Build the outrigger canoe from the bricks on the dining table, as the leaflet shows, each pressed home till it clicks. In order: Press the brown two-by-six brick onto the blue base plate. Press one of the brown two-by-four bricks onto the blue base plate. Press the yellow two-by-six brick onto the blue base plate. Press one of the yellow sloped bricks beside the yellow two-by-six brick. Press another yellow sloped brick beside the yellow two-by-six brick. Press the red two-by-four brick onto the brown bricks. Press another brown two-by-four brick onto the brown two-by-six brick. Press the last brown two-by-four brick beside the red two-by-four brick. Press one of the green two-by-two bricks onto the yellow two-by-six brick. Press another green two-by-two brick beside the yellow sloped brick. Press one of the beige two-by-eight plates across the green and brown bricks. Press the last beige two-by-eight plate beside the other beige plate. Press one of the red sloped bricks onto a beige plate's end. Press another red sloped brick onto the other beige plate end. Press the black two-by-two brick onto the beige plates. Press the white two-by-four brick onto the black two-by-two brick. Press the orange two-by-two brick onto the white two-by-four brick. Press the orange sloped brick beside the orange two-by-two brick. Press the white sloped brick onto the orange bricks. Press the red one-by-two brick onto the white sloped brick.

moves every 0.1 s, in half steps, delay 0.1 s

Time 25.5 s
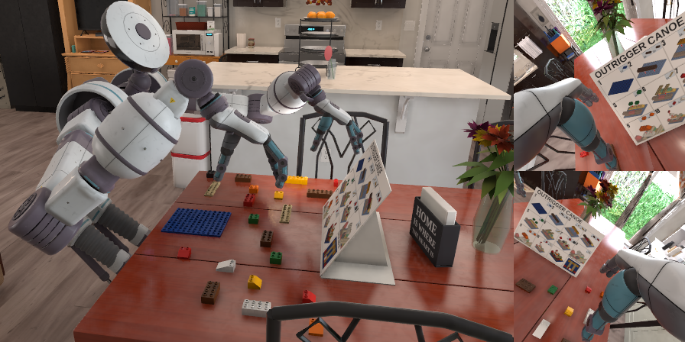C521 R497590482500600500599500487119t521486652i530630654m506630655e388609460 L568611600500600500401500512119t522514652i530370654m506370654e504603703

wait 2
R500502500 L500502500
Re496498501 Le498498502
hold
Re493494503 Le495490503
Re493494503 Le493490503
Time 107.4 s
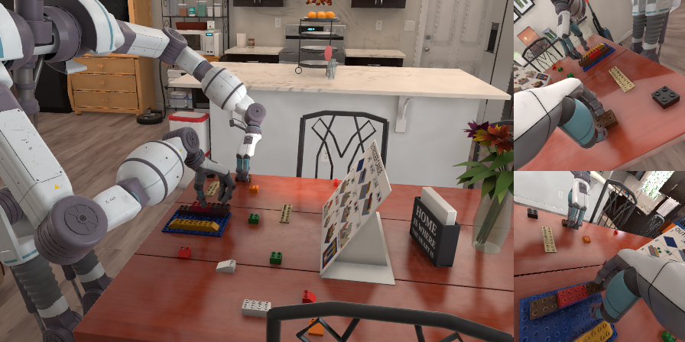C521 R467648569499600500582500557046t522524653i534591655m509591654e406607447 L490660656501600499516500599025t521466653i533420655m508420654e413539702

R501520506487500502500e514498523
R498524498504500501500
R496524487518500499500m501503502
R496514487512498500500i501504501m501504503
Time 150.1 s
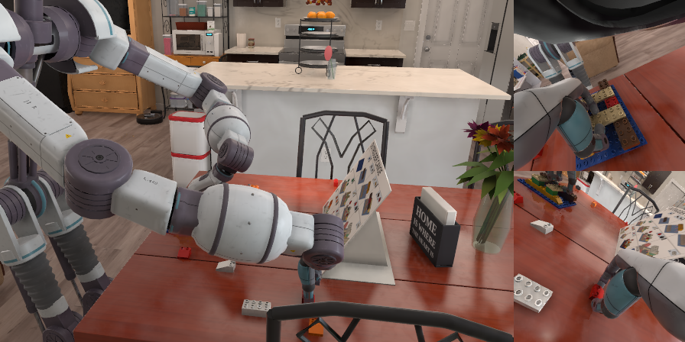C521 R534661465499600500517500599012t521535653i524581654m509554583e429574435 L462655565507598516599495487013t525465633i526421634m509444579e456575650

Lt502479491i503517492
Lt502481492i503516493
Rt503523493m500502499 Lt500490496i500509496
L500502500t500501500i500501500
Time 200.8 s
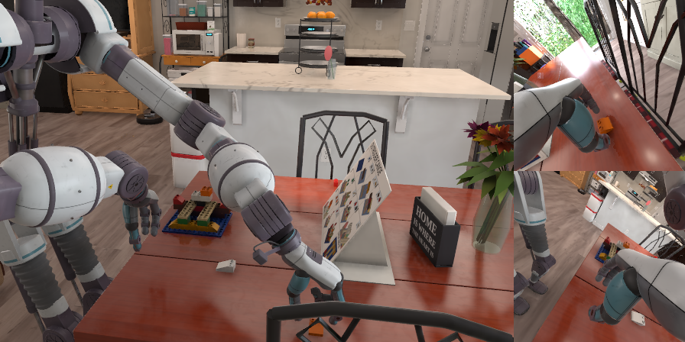C521 R428640497499600499517501599057t521519653i534597655m509597655e367558381 L535657442500600500401500515032t521478653i521406655m509446593e461579549

L502516500t500490500i501511500e501490496
Lt500490500i501505500e504490499
Lt500497500i501505500
Lt500498499i501505499m500500499
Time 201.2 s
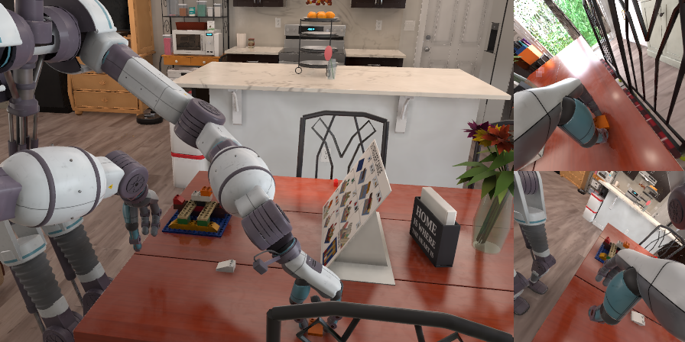C521 R428640497499600499517501599057t521519653i534597655m509597655e367558381 L535661442500600500401500515016t522468653i523417655m509446593e461577548

Lt501490497i502515496m500500497
Lt502480494i503522493m500501496
Lt502477493i503523493m500500496
Lt502476493m500500496
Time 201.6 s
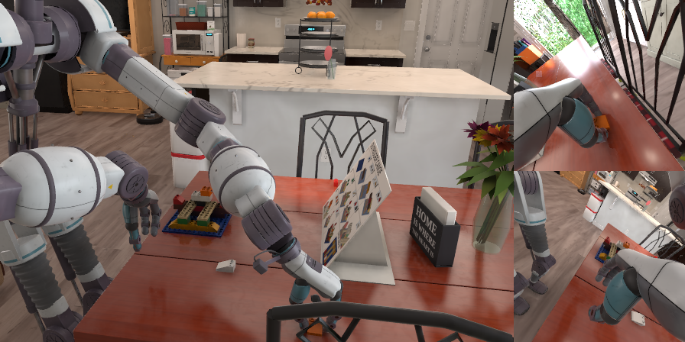C521 R428640497499600499517501599057t521519653i534597655m509597655e367558381 L535661442500600500401500515013t522466653i523420654m509446591e461577548

Li504523493m500500496
L495478507498502500500m500500496e518488524
L486442522498506500500i504523492m500500496e539476562
L475414548500514500500
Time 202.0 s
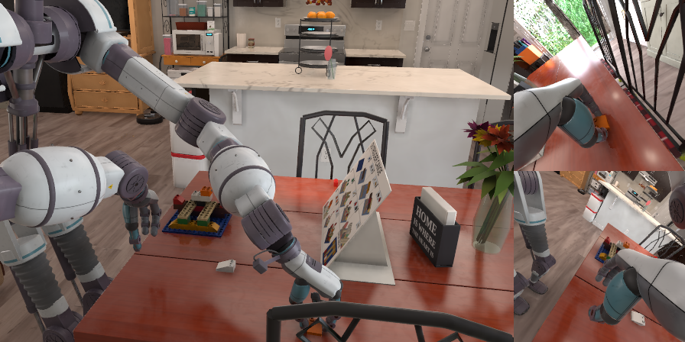C521 R428640497499600500517501599057t521519653i534597655m509597655e367558381 L535660442500600500401500516012t521466653i524420655m509446586e462577549

L456416573500524502500t503476493m500500496
L444424593501530504500
L433428610501536504500e536474667
L425430618502540502500m500499498e526466676
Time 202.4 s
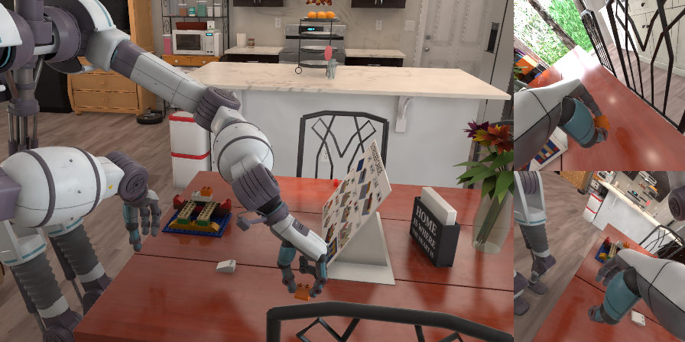C521 R428640497499600500517501599057t521519653i534597655m509597655e367558381 L527643455501600499404501529012t521466653i524420655m509446581e472573575

L419444627501542504500e512466677
L419456627501544504500e499466669
L421470628501542504500e486464662
L419482627501542504500e475466656
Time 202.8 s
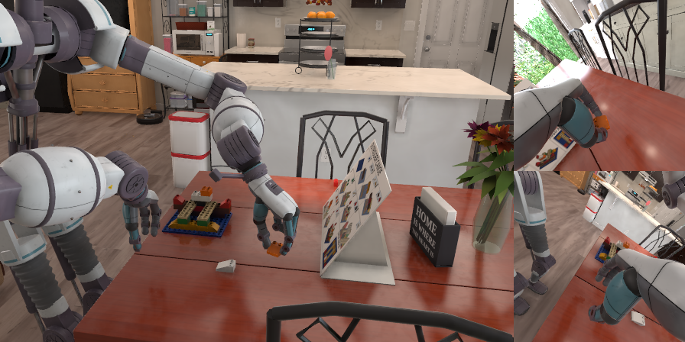C521 R428640497499600500517500599057t521519653i534597655m509597655e367558381 L514632476502600500414501552013t521466653i524420655m509445579e475567609

L419494627501542506500e464464650
L419500627501544504500e456460646
L421500628501544504500e450454639
L419502627501542504500e443450634
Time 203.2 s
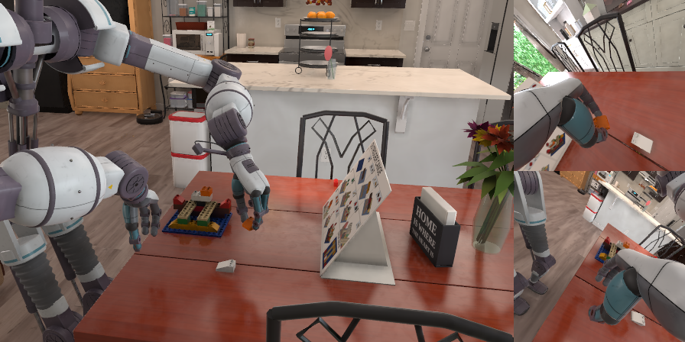C521 R428640497499600500517501599057t521519653i534597655m509597655e367558381 L497629505502600500436501577013t521466653i524420655m509445579e469560640

L421500628499542504500t504476493m500499499e437444629
L419498627499542504500e431440621
L419502627501542504500e424440612
L422498626501542504500e420436603
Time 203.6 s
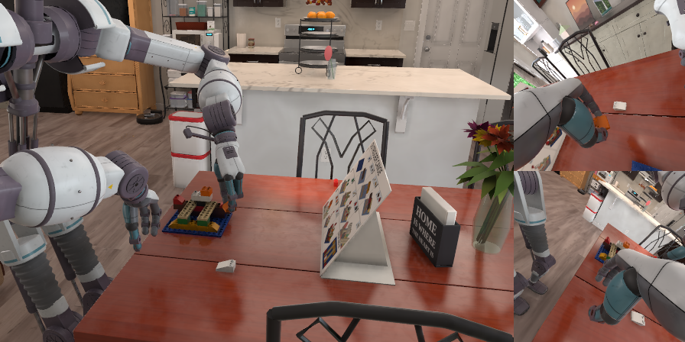C521 R428640497499600500517501599057t521519653i534597655m509597655e367558381 L481629531501600500461501592013t522466653i524420655m509444578e456550666

L421500628501542504500
L419502627501542504500
L422502626501542504500
L425506616501540504500
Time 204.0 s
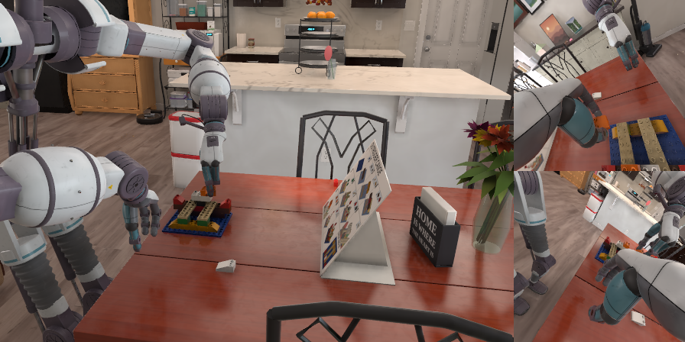C521 R428640497499600500517501599057t521519653i534597655m509597655e367558381 L467629553501600500485500599014t522466653i524420655m509444578e439538687

L440516595499534504500
L457524569502524502500
L477534538502514502500
L491536515
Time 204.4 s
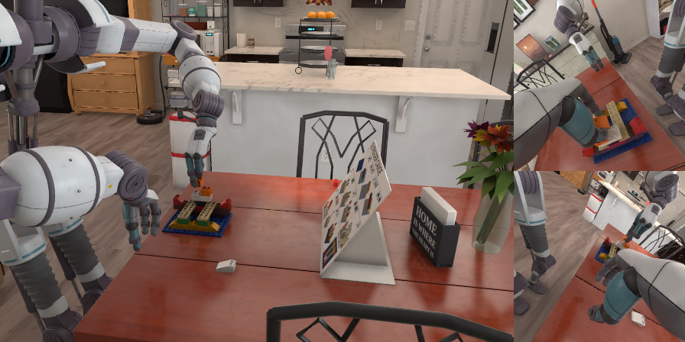C521 R428640497499600499517501599057t521519653i534597655m509597655e367558381 L453632576501600500512500599014t522466653i524420655m509444578e423532698

L500528502
L500514500502500502500
hold
hold
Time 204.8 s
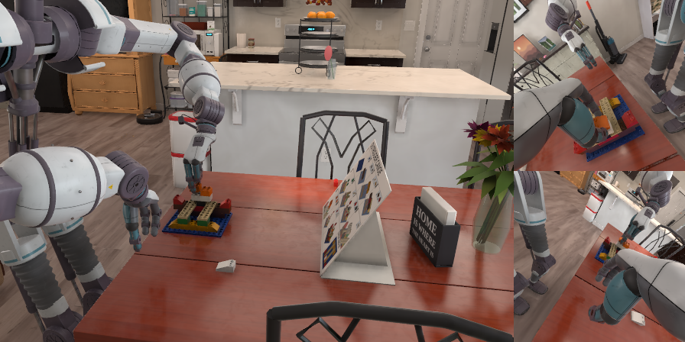C521 R428640497499600499517501599057t521519653i534597655m509597655e367558381 L452637578500600500515500599013t522466653i524420655m509444578e423533698

hold
hold
hold
hold
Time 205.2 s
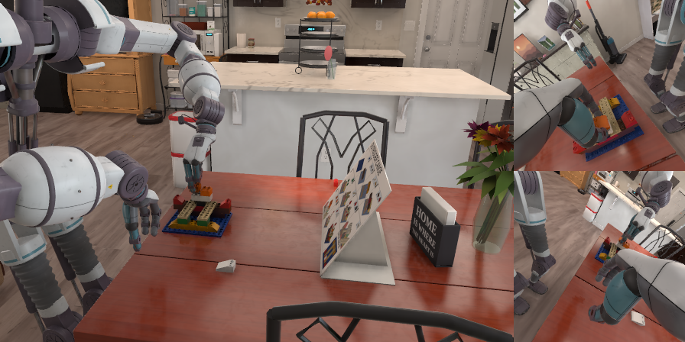C521 R428640497499600499517501599057t521519653i534597655m509597655e367558381 L452637578499600501514499599013t522466653i524420655m509444578e423533697

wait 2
R520500502 L506506499500500498500
R544500502 L512510500501500496500
R587502504e559504519 L511512498t504476493
R621506504e582508531 L505510497
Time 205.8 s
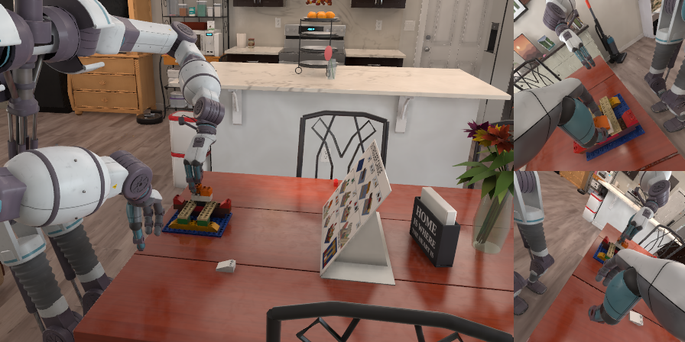C521 R430640497499600500517501599057t521519653i534597655m509597655e370559382 L452638578500600501514499599013t522466653i524420655m509444578e424534697

R647514507e597516545 L501508496
R655522509e598522553 L500508498
R651532508e595526560 L498512500
R641538506e584528560 L498516500502498500500
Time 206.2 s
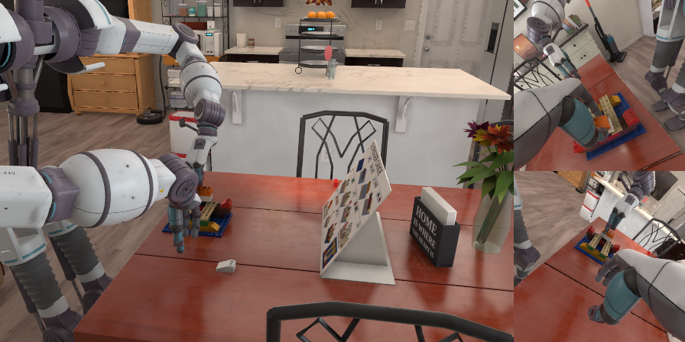C521 R459643498498600500517500599057t522519653i534597655m509597655e388561390 L453639578501600501515499599014t523466653i524421654m509444578e425534696

R605548503e561530552 L498518500506498499500
R569548503e537526540 L498518498506500499500
R533534500499500496500 L498518502496500501500t501476493
R512516500 L499516506485500503500
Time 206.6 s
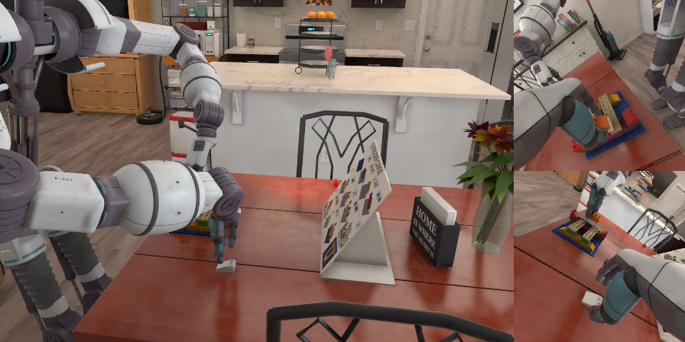C521 R481651499498600500517500599057t522519653i534597655m509597655e402567401 L453640577502600504514496599014t523467653i524422654m509444578e426535696

L499510506489500502500
R500500500 L500506502502500500500
L500506500506500499500
L500506500
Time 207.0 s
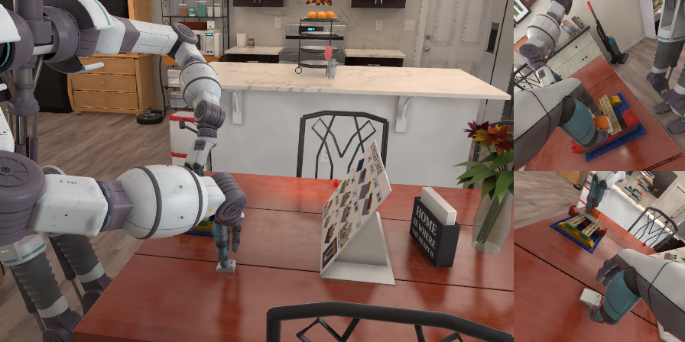C521 R483653499500600499517501599057t522519653i534597655m509597655e402568402 L453640578501600499514501599014t522467653i523421654m509444578e424535697

hold
hold
hold
hold
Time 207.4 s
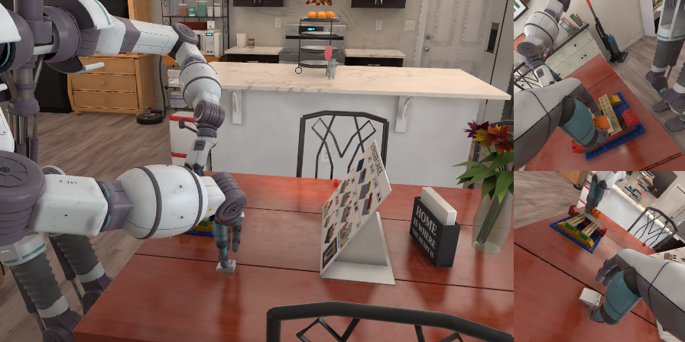C521 R483653499500600499517501599057t522519653i534597655m509597655e402568402 L453640577501600500514499599014t522467653i524422654m509444578e425535696

hold
R500518500t500504501i500497500m500496500
R500536500t500508501i500493500m500493500
R500542500t500511500i500490500m500490500
R502532500t500511500i500489500m500489500
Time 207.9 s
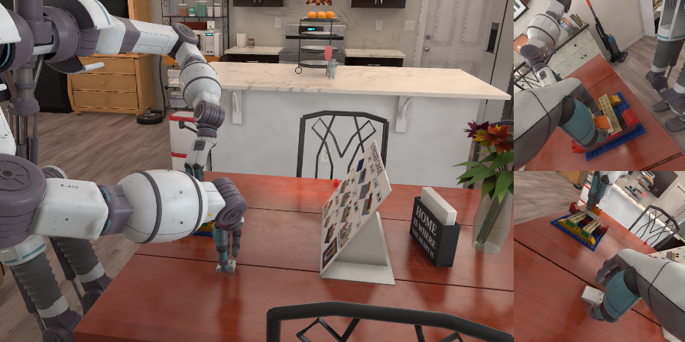C521 R483658499500600499517501599048t522524654i534592655m509592655e402570403 L453640577501600500514500599014t522467653i524422654m509444578e425535696

R502518498500500500500t500511500i500489500m500489500
R500510500t500510500i500490500m500494500
Rt500499500i500495500m500494500
Rt500506498i499497499m500496498
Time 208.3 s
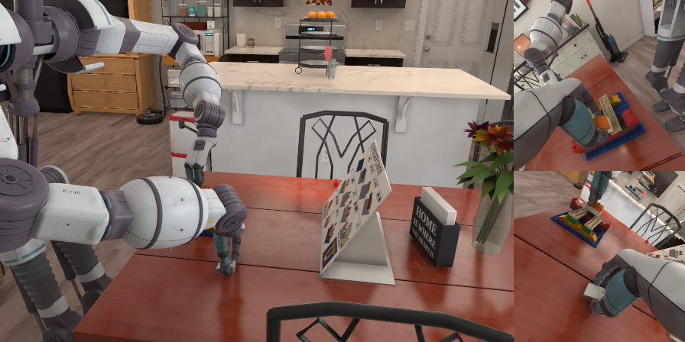C521 R483661499500600499517501599028t522533654i534582655m509582655e402572404 L453640577501600500514500599014t522467653i524422654m509444578e425535696

Rt502520494i498491497m499490496
Rt503535488i498486495m499486493
Rt504537486i498484494m499484493
Rt504537486i498483494m499483493
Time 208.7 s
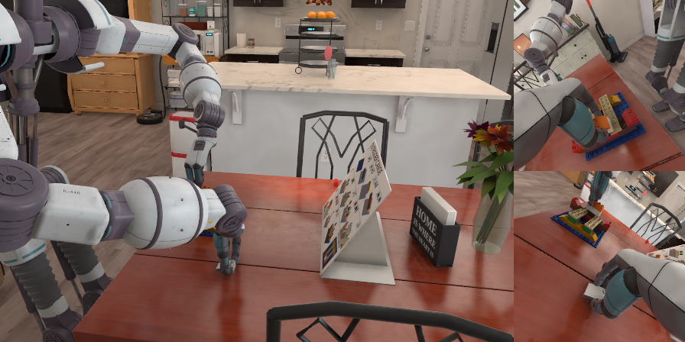C521 R483661499500600499517501599026t522534653i533580654m509580654e402572404 L453640577501600500514500599014t522467653i524422654m509444578e425535696

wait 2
L500504502t501481495i502517495
Lt501494499i501506499
Lt500501500i501500500
R499494504 L500500502i500499500
R495462517 L500488502t500501500
R489426539e516466491 L502472502i499500500
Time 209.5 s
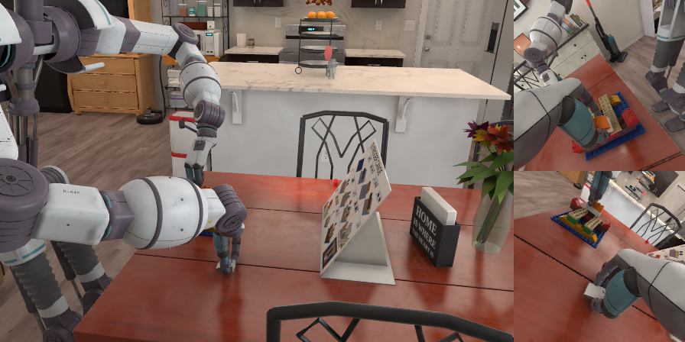C521 R483661499500600499517501599025t522535653i534581654m509580654e402572404 L453640578501600500514499599017t522469653i524419654m509444578e424535696

R478406575e530462502 L513456506500492500500t500503500i500498500
R466412608e541472518 L527452517500480500500t500506500i499493500m500501504
R457424632e552486536 L555456533500460500500t500509500i499489500m500502509
R460430639e560492548 L579466545500444500500t500510500i499487500m500501510
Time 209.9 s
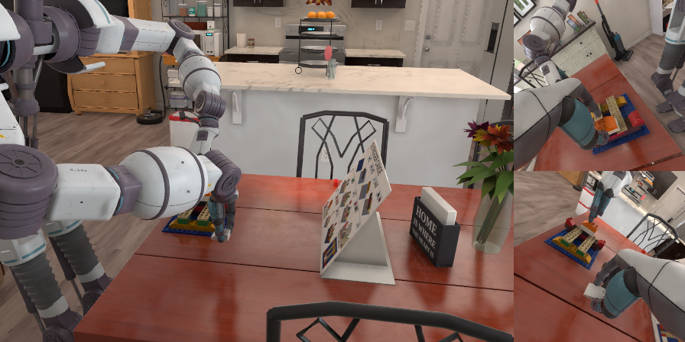C521 R478643516500600499517501599025t522535653i534581654m509580654e407566404 L457631580501600501505499600023t522473653i523415654m509445580e421531699

R457444643e564502561 L598482555500432500500m500501509
R457456643e566508573 L604494556500428500500i499495500m500500506
R455474642 L605506558500426500500i499498500
R458486641 L605510558500426498500
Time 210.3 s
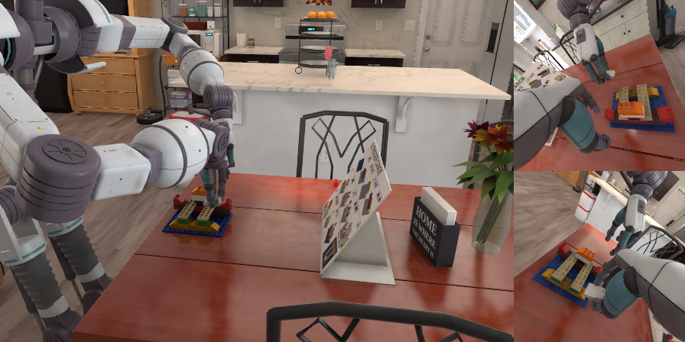C521 R470632545500600499517501599025t522535653i534581654m509580654e420565416 L476628590499600501459499591036t521481653i522404654m509446591e414527702

R459496633 L605514560500424498500i500499500m500500501
R463498621 L607514561501424496500
R473504589e532518571 L607516559503426496500
R484512554 L607518557503426496500e538510483
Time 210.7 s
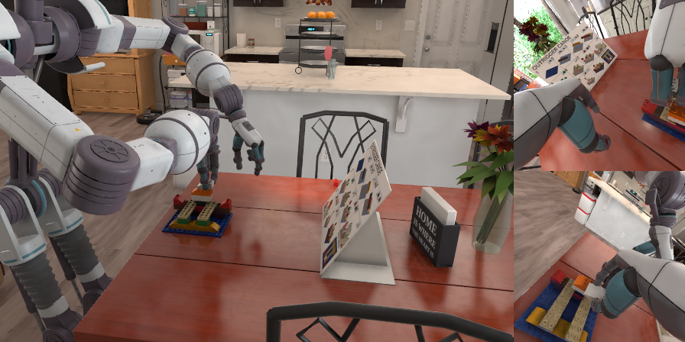C521 R463631568499600499517501599025t522535653i534581654m509580654e431571435 L495630601498600500422498563037t522482653i521403654m509446592e415528702

R494512521 L605520556503424496500e545514478
R497510506 L608520555503424496500
L605522556502426498500
L607522557502426498500
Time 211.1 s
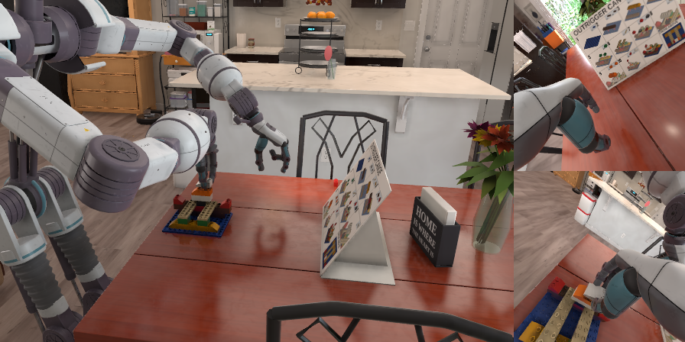C521 R461633576500600499517501599025t522535653i534581654m509580654e433573441 L519634614498600500400498510037t522482653i521403654m509446593e423531698

L607524559503426496500
R500502500 L605526558505424497500
L605526558504424499500e577534437
L605526556504426499500e583534428
